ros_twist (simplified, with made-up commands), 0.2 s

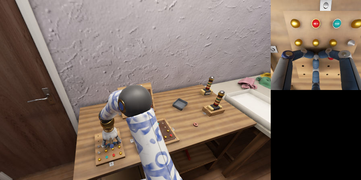R 479 128 17, -1 0 -100, 51 86 -1, 14, tips 0 -15 133, 14 8 132, -13 7 133. Base. Camera 23 123 729, 78 -26 -57, -32 -95 0

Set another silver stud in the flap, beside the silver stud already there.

twist: {linear: {x: 0.000, y: 0.000, z: 0.000}, angular: {x: 0.00, y: 0.00, z: 0.00}}
gripper: {position: 0.011}
thumb: {thumb_x: 0.000, thumb_y: -0.006, thumb_z: -0.001}
index: {index_x: -0.007, index_y: -0.004, index_z: 0.000}
middle: {middle_x: -0.012, middle_y: 0.012, middle_z: -0.001}
cmd_vel: {linear: {x: 0.000, y: 0.000}, angular: {z: 0.00}}
